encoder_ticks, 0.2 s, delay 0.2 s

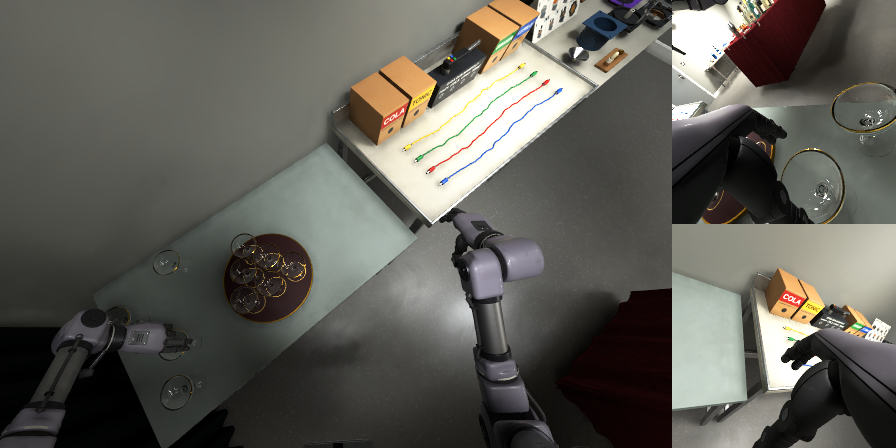R joints -8 16 127 11 -80 10, 420 -319 339, 0 0 -100, 100 0 0, 96, tips 15 -8 124, 26 102 125, 5 103 125, -11 40 66, -27 38 60. L joints -20 50 78 90 -78 -120, 199 500 143, 1 -1 -100, 13 99 -1, 96, tips 15 12 123, 26 -103 125, 5 -106 126, -11 -40 66, -27 -38 59. Torso joints 698. Base. Head -3 69. Camera 216 -3 1011, 36 -2 -93, -5 -100 0
1952,2230,3488,2179,1138,2159,96,15,-8,124,26,102,125,5,103,125,-11,40,66,-27,38,60,1823,2613,2938,3074,1159,680,96,15,12,123,26,-103,125,5,-106,126,-11,-40,66,-27,-38,59,698,0,0,2048,2013,2829

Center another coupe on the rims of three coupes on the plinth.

1952,2230,3488,2178,1138,2158,96,15,-9,124,26,102,126,5,103,126,-11,40,66,-27,37,59,1826,2614,2911,3075,1161,658,96,15,13,122,26,-105,124,5,-106,126,-11,-40,66,-27,-38,59,698,0,0,2048,2012,2829
